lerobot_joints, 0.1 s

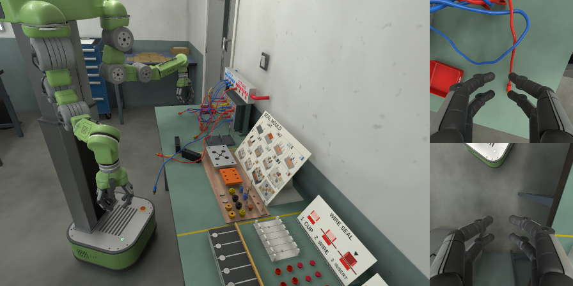R joints 35 -25 84 46 49 -133 -20, 405 -421 123, 0 0 -100, 82 57 0, 27, tips 18 -21 147, 18 21 146, -18 22 146, -18 -21 146. L joints 64 -19 87 32 60 -130 32, 310 536 122, 17 -15 -97, -69 -72 -1, 22, tips 19 19 146, 18 -19 146, -18 -20 147, -18 20 146. Torso joints 751. Base. Camera 837 -938 756, -17 83 -52, 97 24 6
{"right_j1.pos": 34.7, "right_j2.pos": -25.5, "right_j3.pos": 84.2, "right_j4.pos": 46.5, "right_j5.pos": 49.3, "right_j6.pos": -133.2, "right_j7.pos": -20.2, "right_grip.pos": 21, "right_thumb_x.pos": 18.2, "right_thumb_y.pos": -21.5, "right_thumb_z.pos": 146.6, "right_index_x.pos": 18.4, "right_index_y.pos": 21.2, "right_index_z.pos": 146.4, "right_middle_x.pos": -18.4, "right_middle_y.pos": 21.6, "right_middle_z.pos": 146.4, "right_ring_x.pos": -18.4, "right_ring_y.pos": -21.4, "right_ring_z.pos": 146.5, "left_j1.pos": 63.6, "left_j2.pos": -19.3, "left_j3.pos": 87.3, "left_j4.pos": 32.1, "left_j5.pos": 60.0, "left_j6.pos": -130.0, "left_j7.pos": 32.0, "left_grip.pos": 18, "left_thumb_x.pos": 18.7, "left_thumb_y.pos": 19.3, "left_thumb_z.pos": 146.4, "left_index_x.pos": 18.4, "left_index_y.pos": -19.0, "left_index_z.pos": 146.4, "left_middle_x.pos": -18.4, "left_middle_y.pos": -19.5, "left_middle_z.pos": 146.6, "left_ring_x.pos": -18.4, "left_ring_y.pos": 19.6, "left_ring_z.pos": 146.4, "t1.pos": 751.5, "forward.pos": 0.0, "left.pos": 0.0, "turn_left.pos": 0.0}

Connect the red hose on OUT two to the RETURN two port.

{"right_j1.pos": 34.6, "right_j2.pos": -25.4, "right_j3.pos": 84.1, "right_j4.pos": 46.4, "right_j5.pos": 49.2, "right_j6.pos": -133.2, "right_j7.pos": -20.2, "right_grip.pos": 21, "right_thumb_x.pos": 18.2, "right_thumb_y.pos": -22.0, "right_thumb_z.pos": 147.0, "right_index_x.pos": 18.4, "right_index_y.pos": 21.5, "right_index_z.pos": 146.4, "right_middle_x.pos": -18.4, "right_middle_y.pos": 21.7, "right_middle_z.pos": 146.6, "right_ring_x.pos": -18.4, "right_ring_y.pos": -21.7, "right_ring_z.pos": 146.5, "left_j1.pos": 67.7, "left_j2.pos": -20.7, "left_j3.pos": 82.7, "left_j4.pos": 33.7, "left_j5.pos": 58.2, "left_j6.pos": -122.7, "left_j7.pos": 30.9, "left_grip.pos": 18, "left_thumb_x.pos": 18.7, "left_thumb_y.pos": 19.2, "left_thumb_z.pos": 146.4, "left_index_x.pos": 18.4, "left_index_y.pos": -19.0, "left_index_z.pos": 146.5, "left_middle_x.pos": -18.4, "left_middle_y.pos": -19.4, "left_middle_z.pos": 146.6, "left_ring_x.pos": -18.4, "left_ring_y.pos": 20.4, "left_ring_z.pos": 146.1, "t1.pos": 751.6, "forward.pos": 0.1, "left.pos": 0.0, "turn_left.pos": 0.0}
